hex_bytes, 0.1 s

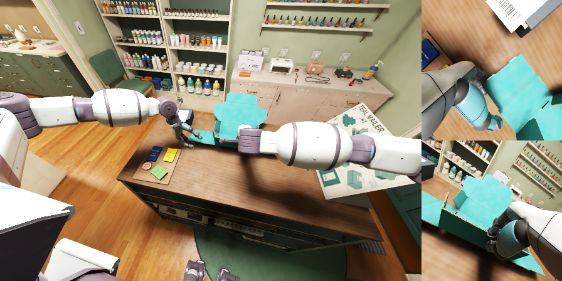R 156 558 470, 5 98 17, 26 -18 95, 0, tips 23 51 152, 33 67 155, 7 70 152. L -88 599 530, 80 57 -20, 55 -82 -14, 66, tips 21 -15 153, 30 -101 155, 6 -101 155. Base. Head 14 49. Camera 661, 0 75 66, 100 0 0

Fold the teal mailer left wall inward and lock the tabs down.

7FE7E781A7E180E7FBFFF8008008008008008008008008008A880C7FD800800800714800800800800800800800800800800800800800800
